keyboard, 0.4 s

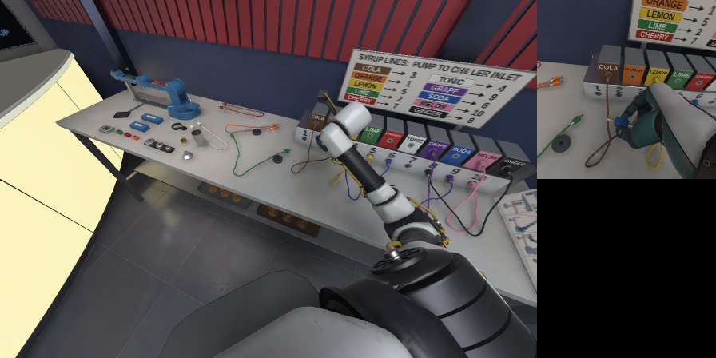R 205 413 561, -36 88 32, 65 -1 76, 3, tips 16 33 124, 16 57 125, 7 45 62, -10 43 56, -22 42 51. Base. Head -25 48. Camera 600, 1 76 65, 100 -1 0

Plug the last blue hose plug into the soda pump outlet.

> d1 f2 w3 x3 B 33 -46 -9.9
